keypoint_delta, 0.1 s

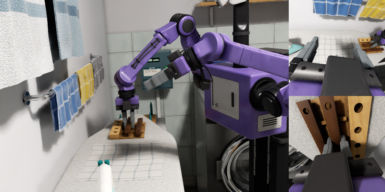R -94 445 1357, 0 100 -1, -100 0 4, 21. L 15 193 994, -85 47 23, 26 0 96, 94. Base. Camera 612, -2 23 97, 100 7 0

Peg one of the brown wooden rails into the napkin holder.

R501463512479500501521500501 L501500500 B500500500
